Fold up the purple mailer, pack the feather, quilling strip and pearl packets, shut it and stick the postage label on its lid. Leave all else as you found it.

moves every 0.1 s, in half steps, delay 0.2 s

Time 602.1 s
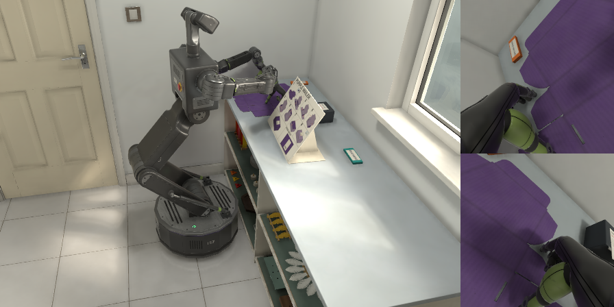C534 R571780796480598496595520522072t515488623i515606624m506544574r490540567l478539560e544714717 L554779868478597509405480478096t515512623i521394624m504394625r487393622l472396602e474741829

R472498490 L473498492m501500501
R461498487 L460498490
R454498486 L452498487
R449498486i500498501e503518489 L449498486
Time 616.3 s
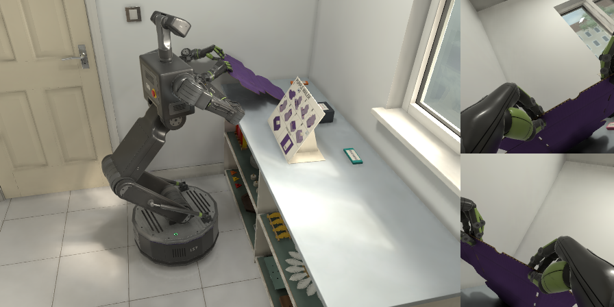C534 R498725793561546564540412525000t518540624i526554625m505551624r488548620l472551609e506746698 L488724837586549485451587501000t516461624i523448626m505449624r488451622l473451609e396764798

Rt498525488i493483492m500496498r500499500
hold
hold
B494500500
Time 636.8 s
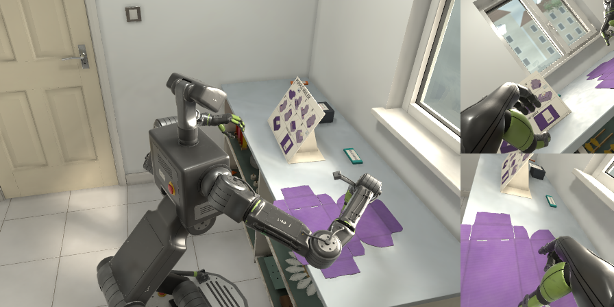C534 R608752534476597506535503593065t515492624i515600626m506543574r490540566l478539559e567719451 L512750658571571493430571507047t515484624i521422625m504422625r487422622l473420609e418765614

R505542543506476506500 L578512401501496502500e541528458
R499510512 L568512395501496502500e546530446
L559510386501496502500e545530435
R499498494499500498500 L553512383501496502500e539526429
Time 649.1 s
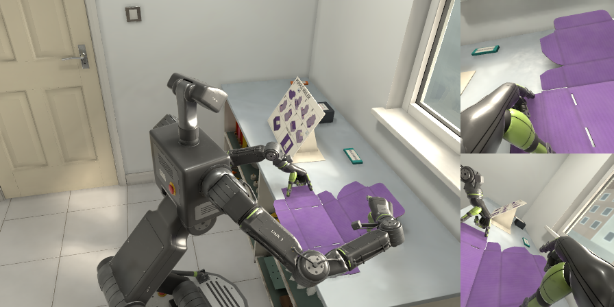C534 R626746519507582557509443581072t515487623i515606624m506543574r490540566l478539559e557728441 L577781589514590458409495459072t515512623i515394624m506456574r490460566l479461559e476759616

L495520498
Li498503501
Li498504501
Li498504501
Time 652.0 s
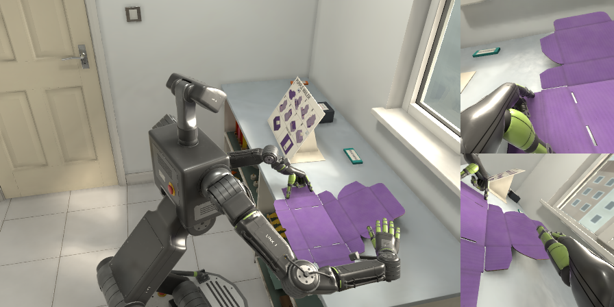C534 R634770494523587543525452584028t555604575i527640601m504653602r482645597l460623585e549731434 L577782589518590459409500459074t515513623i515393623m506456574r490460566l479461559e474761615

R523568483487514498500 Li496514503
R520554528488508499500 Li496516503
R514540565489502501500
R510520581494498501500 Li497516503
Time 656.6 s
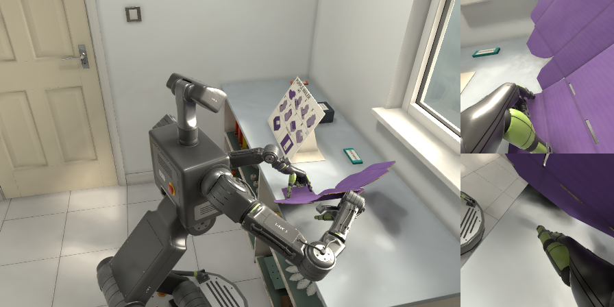C534 R596773517502598480488521597028t556604574i526641601m505653602r482645597l460623585e561722442 L578782589518589459409500459071t515512623i515396624m506456574r490460566l479461559e474761615

R511472521527500520500
R514472531535500527500
R519476531542500527500
R531480524539502522500
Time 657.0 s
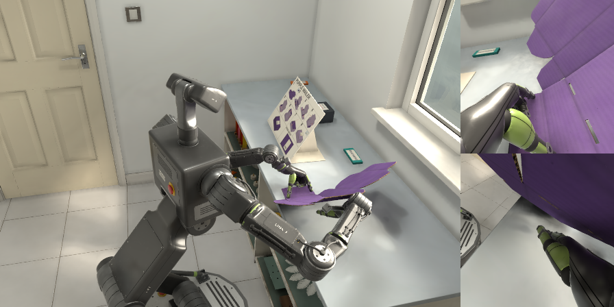C534 R597769521492599494487505599028t556604574i526641601m505653602r482645597l460623585e561723443 L578782589518589459409500459071t515512623i515396624m506456574r490460566l479461559e474761615

R547484516533502514500
R564496509524504507500m499501499
R577510499516508500500
R580522489514512497500i500503497
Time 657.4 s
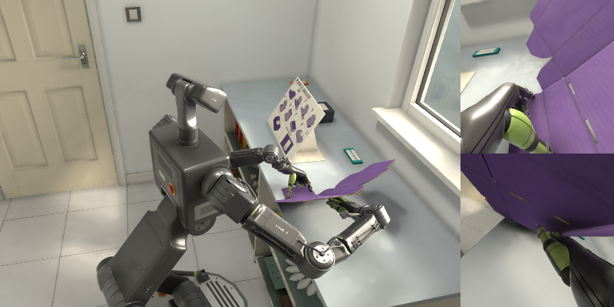C534 R605765526478595521488476596028t556604574i526641601m505652603r482645597l460623585e562728448 L578782589518589459409500459071t515512623i515396624m506456574r490460566l479461559e474761615

R575526478513516495500
R560530456507518492500i501503496
R547528436502518487500t501500500i501503496e495496482
R533522423500518487500i500501498
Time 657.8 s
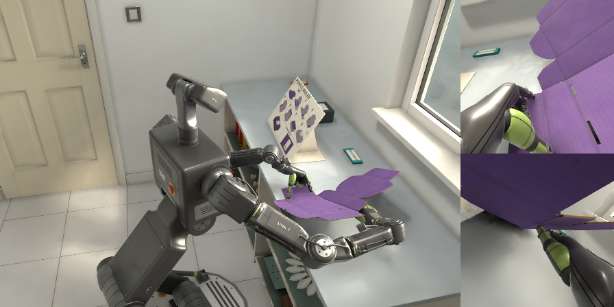C534 R622770522482592534497465594030t556604574i526643598m504653602r482645597l460623585e566730458 L578782589519589459409500459071t515512623i515396624m506456574r490460566l479461559e474761615

R522514415496518488500t499501500i500499500
R512504409494518489500
R509494407495516491500t499500500 Lt499498500
R506492406493516492500t501500500
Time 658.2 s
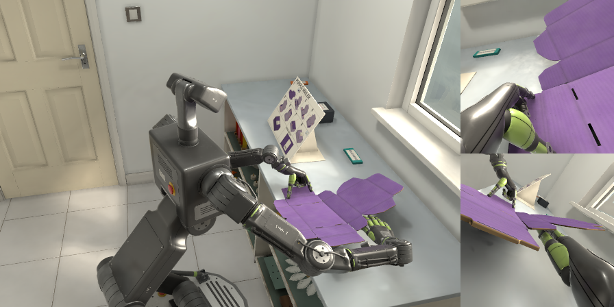C534 R630774504496594535507466594029t556604574i527643596m504653602r482645597l460623585e563730452 L578782589519590460409500459071t515512623i515396624m506456574r490460566l479461559e474761615

R506494415494516494500t501500500
R504496448495510496500
R500498484
Rt501499500 Li497513503
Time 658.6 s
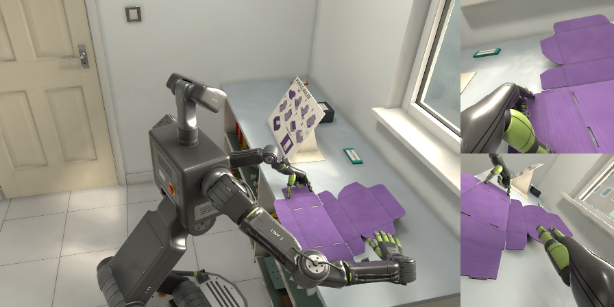C534 R632773485505595531517469594029t556604574i527643597m504653602r482645597l460623585e557727439 L578782589519590460409501459071t515511623i515396624m506456574r490460566l479461559e474761615

Rt501500500 Lt499499500
Rt499500500
Rt499500500
hold
R501498502
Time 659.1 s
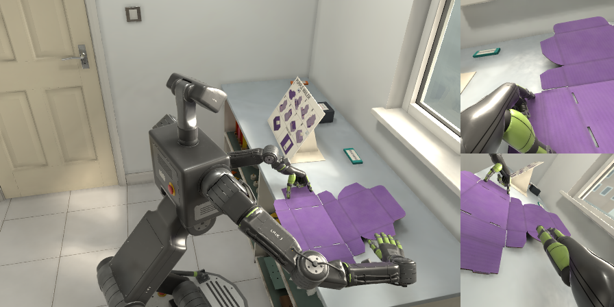C534 R632773484505595530517469594029t555604574i527643597m504653602r482645597l460623585e556726438 L578782589519589459409500459071t515511623i515396624m506456574r490460566l479461559e474761615

Lt499500499i498512502
Lt499498500
R499500503 Lt499496501i497511502
Lt499496501
Li497512503
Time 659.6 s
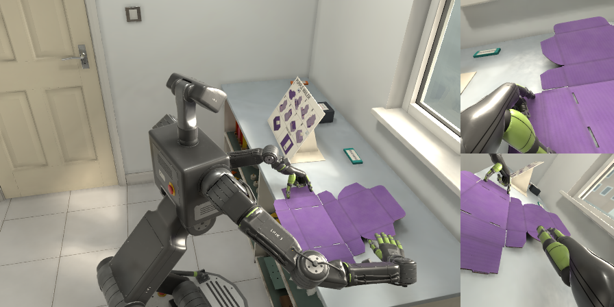C534 R632773484505595530517469594030t555604574i527643597m504653602r482645597l460623585e556726438 L578782589519590460409501458071t516511622i515396624m506456574r490460566l479461559e474761615

Lt499496501i497514503
hold
hold
Lt498497500
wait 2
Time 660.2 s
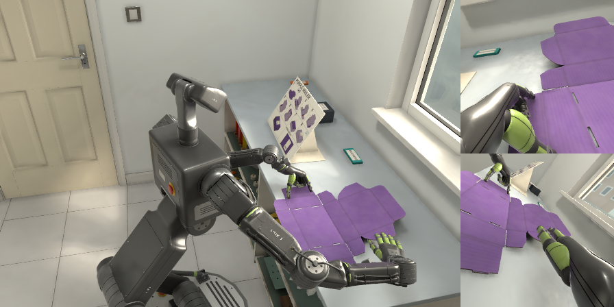C534 R632773484505595530517469594030t555604574i527643597m504653602r482645597l460623585e556726438 L578782589519589460409500458069t516510623i515396624m506456574r490460566l479461559e474761615

hold
hold
hold
hold
hold
hold
hold
hold
hold
Lt497498500
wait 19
Lt497498500
Lt496498500
hold
hold
R525520496503510494500
R548542488505518488500
R553550489504520486500
R550548491503520485500
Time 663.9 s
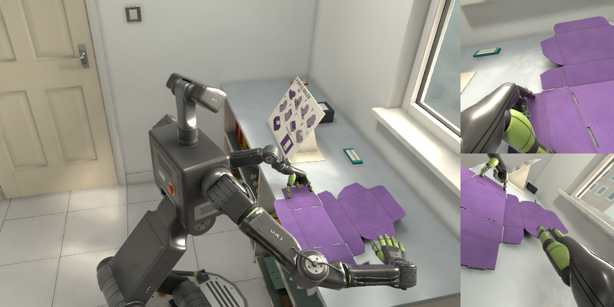C534 R636776483510594532520467592030t555604574i527643596m504653602r482645597l460623585e556727439 L578782589519589459409500458069t516509622i515396624m506456574r490460566l479461559e474761615

R541546496501518486500
R531544504499516489500
R526542506495514491500
R522538511495512491500
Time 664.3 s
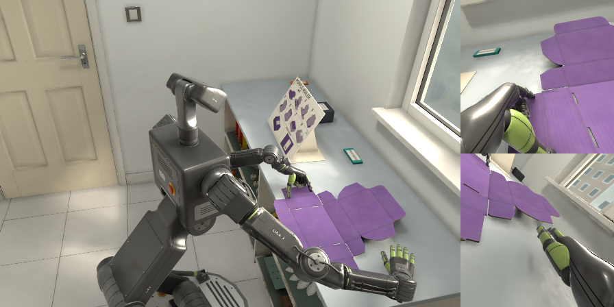C534 R646787481523592532530462588030t555604574i527643596m504653602r482645597l460623585e560733448 L578782589519589459409500458069t515509622i515396624m506456574r490460566l479461559e474761615

R509524529497508495500e496512505
R494508548
R486500558499500498500
R485498565
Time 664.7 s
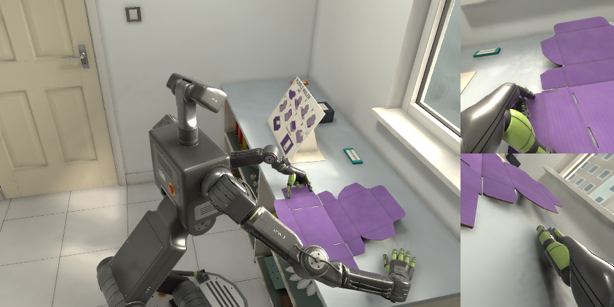C534 R650794486529591528535463586030t555604574i527643597m504653602r482645597l460623585e560736453 L578782589519589459409500458069t515509622i515396624m506456574r490460566l479461559e474761615

R485496569500496500500
R485496574
R485496574502496499500
R487496568i500501500
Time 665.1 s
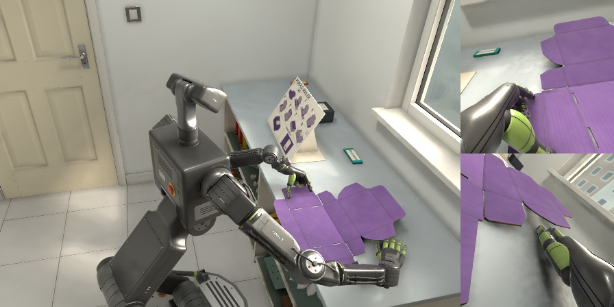C534 R647793500529591528533463587030t555604574i527643597m504653602r482645597l460623585e558739451 L578782589519589459409500458069t515509622i515396624m506456574r490460566l479461559e474761615

R493496542500498500500
R497498515i500499501
Ri500499501
Lt497498501
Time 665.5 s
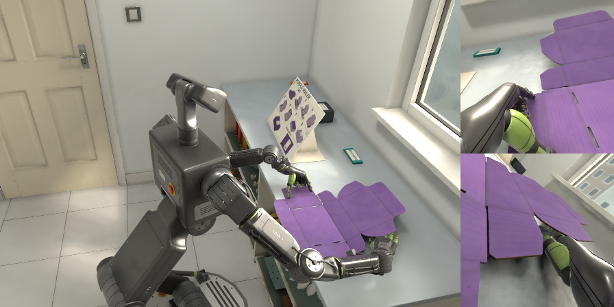C534 R645793511529591529531463587030t555604574i527644596m504653602r482645597l460623585e558740453 L578782589519589459409500458069t515509622i515396624m506456574r490460566l479461559e474761615

hold
hold
hold
Lt497498500
hold
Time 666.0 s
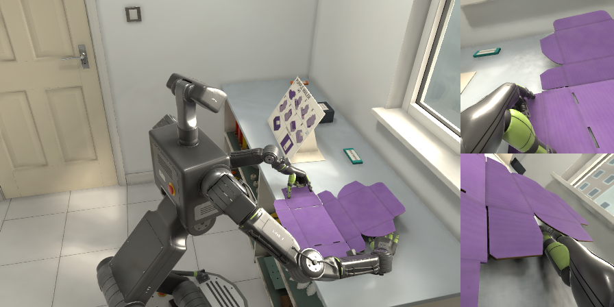C534 R645793511529591529531462587030t555604574i527643597m504653602r482645597l460623585e558740453 L578782589519589459409500458068t515509623i515396624m506456574r490460566l479461559e474761615

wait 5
R493492529500496500500
R487486557500492500500e509494513
R487484568500492500500e514494517
R486480562500490500500e512496518
R485458551504482503500e514490517
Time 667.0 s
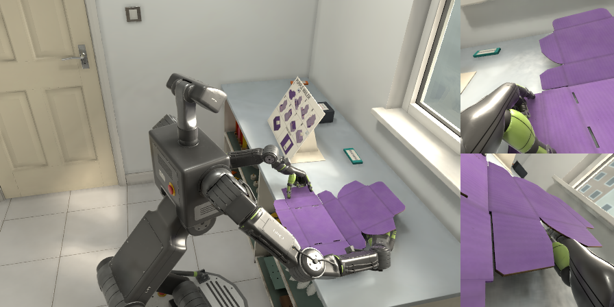C534 R644792517528591530529462588030t555604574i527643597m504653602r482645597l460623585e559740455 L578782589519589459409500458068t515509623i515396624m506456574r490460566l479461559e474761615

R481434537508474507500e518480513
R474426528510470510500e516476509
R465428519508470514500e517474507
R455434513506468520500e514474506
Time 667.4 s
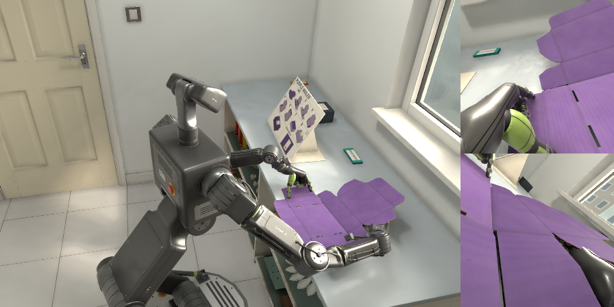C534 R640783529522591536518460590030t555604574i527643597m504653602r482645597l460623585e562737458 L578782589519589459409500458068t515509623i515396624m506456574r490460566l479461559e474761615

R445440507503468523500e515476503
R436450500497470524500t503500500
R430458492493474522500
R424468486490476519500t502500499
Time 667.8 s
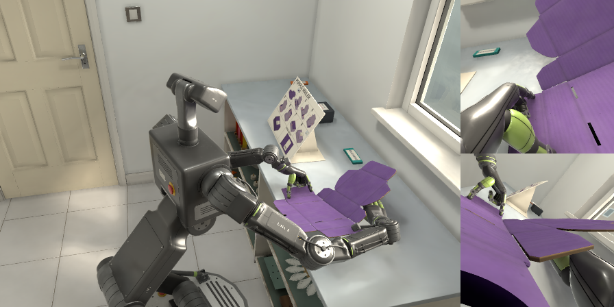C534 R629769532500590543502457590030t554604575i527643597m504653602r482645597l460623585e565732459 L578782589518589459409500458068t515509623i515396624m506456574r490460566l479461559e474761615

R423476483488480516500
R425492488483486511500t502500499 Li497512502
R432506491480492504500t501500500i502502498 Lt498498500
R444516489474496498500
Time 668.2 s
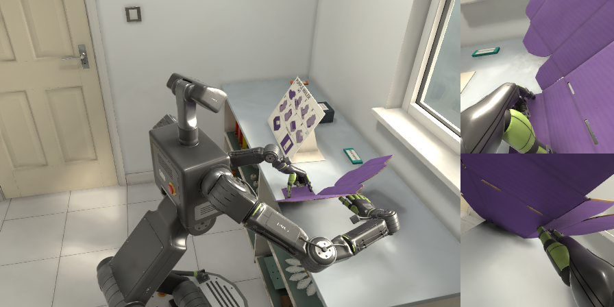C534 R613762529480592534491463593029t555604574i525642598m504653602r482645597l460623585e564729453 L578781590517589459409499459068t515510623i515397625m506456574r490460566l479461559e475760615

R455520483468498492500t499500500e493474470
R468520479465498485500t501500500m502501499
R482520475464498479500t499500500i500501499 Lt499498500
R488518474463498474500i500500499
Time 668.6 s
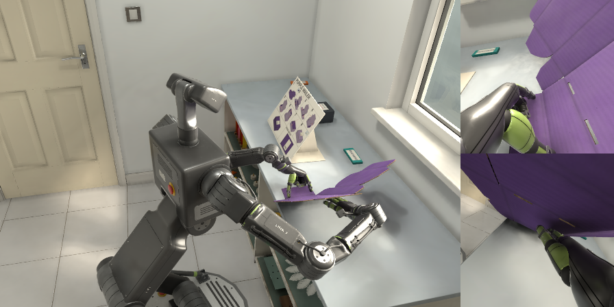C534 R600766525480597514488483598029t556604574i527643597m504653602r482645597l460623585e562725445 L578781589518589459409499459068t514509623i516397624m506456574r490460566l479461559e475760615

R492514477466498475500i500499500 Lt500498500
R493516483473500480500 Lt500498501
R493520490484500488500
R494512497
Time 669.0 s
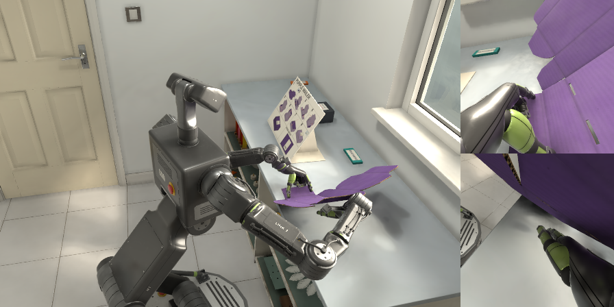C534 R597770518497599487487513598030t555604574i527643597m505654602r482645597l460623585e561721442 L578782589518589459409499459068t515509623i516397624m506456574r490460566l479461559e474760615

R497504499499500498500
Lt500499500
hold
hold
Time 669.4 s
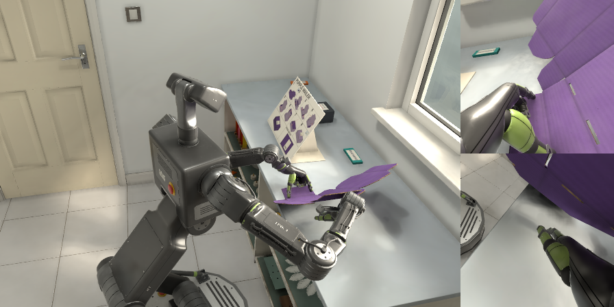C534 R596773517503598480488520597029t555604574i527643596m505654602r482645597l460623585e561720442 L578782589518589459409499459068t515509623i516397624m506456574r490460566l479461559e474760615

hold
hold
Lt500499500
Li496512502
hold
hold
Lt501499500
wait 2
Lt501498501
R500496504501500502500
R505484513513500511500
R510472522527500522500
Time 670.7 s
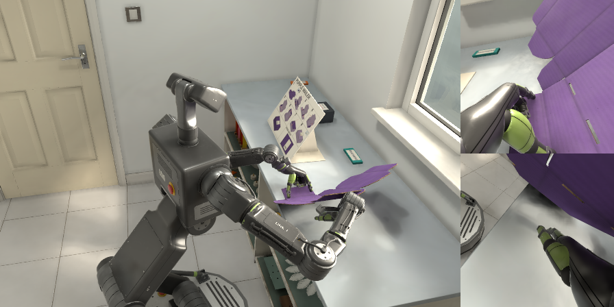C534 R596773517503598480488520597029t555604574i527643596m505654602r482645597l460623585e561720442 L578782589518589459409500459068t515509623i515397624m506456574r490460566l479461559e474760615

R513472529538500528500 Lt501499500
R519474531542500527500
R529480525538500520500
R545486517533502514500i500499501
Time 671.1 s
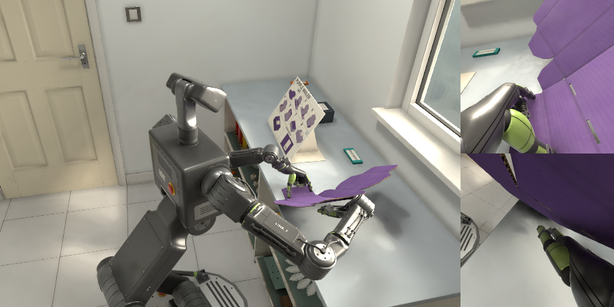C534 R598768521489599498486500599029t555604574i527643596m505654602r482645597l460623585e561722443 L578782589518589459409500459068t516509623i515397624m506456574r490460566l479461559e474760615

R566498508524504507500i500499502
R579510499516508500500i500501500m499501498
R580520489512512498500 Lt500499500
R574526476512516496500
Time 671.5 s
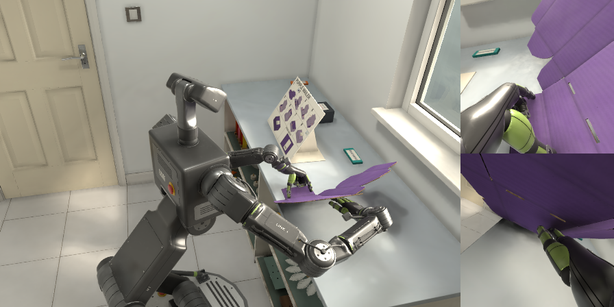C534 R608766525478595523489474596028t555604574i527642598m505653603r482645597l460623585e564727451 L578782589518589459409500459068t516509623i515397624m506456574r490460566l479461559e474760615

R561530458509518491500t499500500
R546530439502518487500t501500500e495498482
R533522423498518488500m500500501
R524512414496518488500
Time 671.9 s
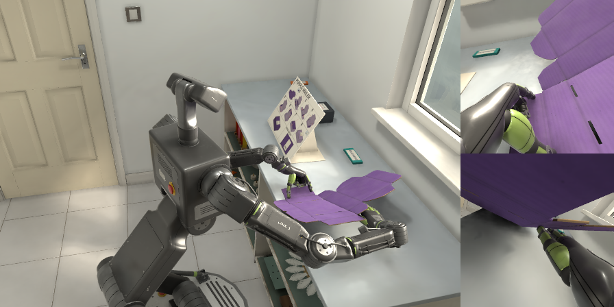C534 R624771520484592535498465594030t555604574i527644597m504653601r482645597l460623585e566730458 L578782589519589459409500459068t516509623i515397624m506456574r490460566l479461559e474761615

R515502410496516488500
R509496407495516491500
R506492406493518492500t499500500
R505494413493516492500 Lt499498500
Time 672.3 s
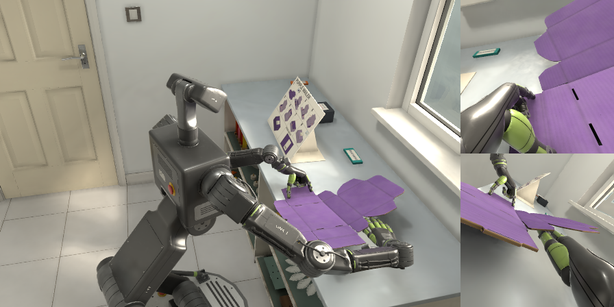C534 R630774502497594534508466594030t556604574i527644597m504653602r482645597l460623585e562728448 L578782589519589459409500459068t516509623i515397624m506456574r490460566l479461559e474761615

R504496448
R501498486
R499498503498502501500 Lt499498501
hold
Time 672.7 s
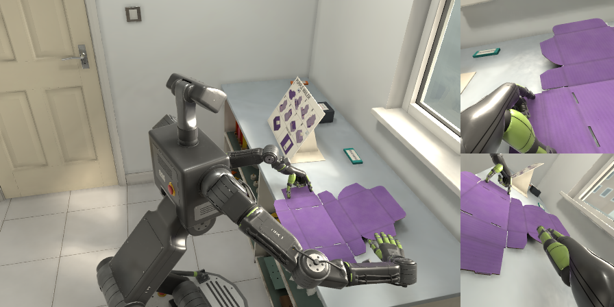C534 R632773484505595531516469594030t555604574i527644597m504653602r482645597l460623585e557725438 L578782589518589459409500459068t516509623i515396624m506456574r490460566l479461559e474761615

R501500502500500500500
R501500502 Lt499499500
hold
hold
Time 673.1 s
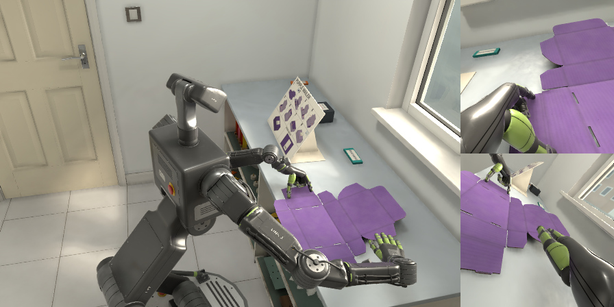C534 R632773484505595531516469594030t555604574i527644597m504653602r482645597l460623585e556725438 L578782589519589459409500459067t516509623i515397624m506456574r490460566l479461559e474761615

hold
hold
hold
Lt498499500
hold
hold
hold
hold
R499498503
hold
Li497512502
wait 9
Lt497499500
hold
hold
hold
hold
hold
hold
hold
R529528496502514492500 L490506499497498511500
R557556492505528484500e507528526 L489488492496496509500
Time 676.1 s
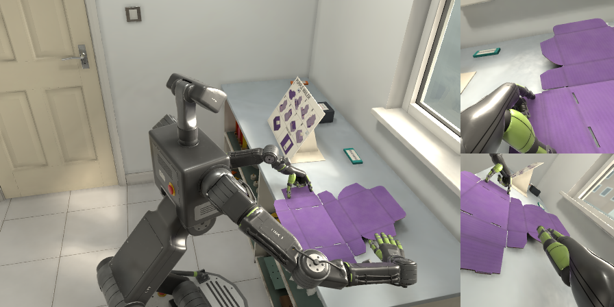C534 R632773484505595531516469594030t555604574i527644597m504653602r482645597l460623585e557725438 L578782589519589459409500458068t516509623i515397624m506456574r490460566l479461559e474761615

R559566496504530482500 L486482478489484501500t500502500
R550560500502528483500 L478482459484472491500t502501501i500509502e478520480
R535556506499524485500 L472484447483462484500t502501501i501504501e467524481
R525548509495518487500 L470490444482458483500t501499501i502493500e466528471
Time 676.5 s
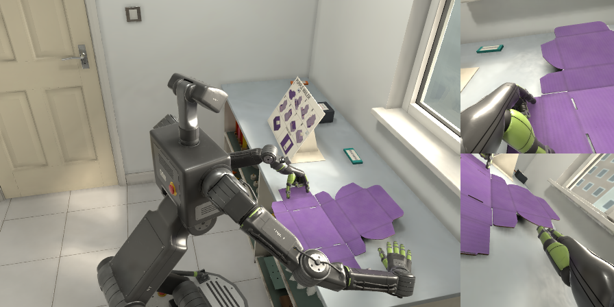C534 R644785483520593531529464588030t555604574i527644597m504653602r482645597l460623585e558730443 L576779586522587457413497451063t513509623i512408626m506456574r490460566l479461559e473762613

R514530509495510491500 L474496448482462483500i502488498e467532452
L479502457485468485500e469532442
L486514474491480491500i501495499
R497496504 L493524490
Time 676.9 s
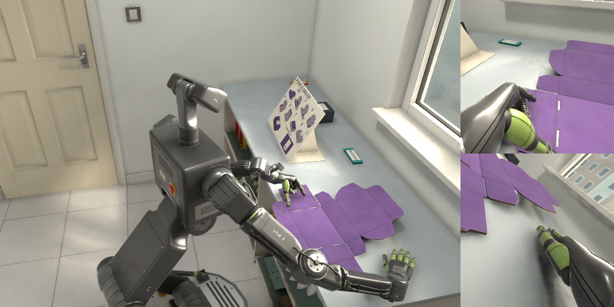C534 R650793484530591527537463585030t555604574i527644597m504653602r482645597l460623585e558736449 L571778574546577456431500428066t515509624i514401626m506456574r490460566l479461559e466768607

R493496522500498500500 L497528499
R490498544 L498526501
R487498557500496500500
R488498561502496499500 L497516499
